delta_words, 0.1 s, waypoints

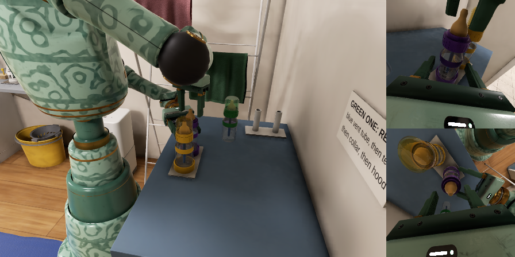R -2 333 730, 1 100 -1, -81 2 59, 63. L -14 425 750, 39 22 -89, -92 0 -40, 72. Base. Camera 502, 1 48 88, 100 -2 0

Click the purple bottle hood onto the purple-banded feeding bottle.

R right 10 up 20 away 20 ccw 24 tipright 4 L left 20 up 20 away 40 tipnear 1 ccw 7 B500500500
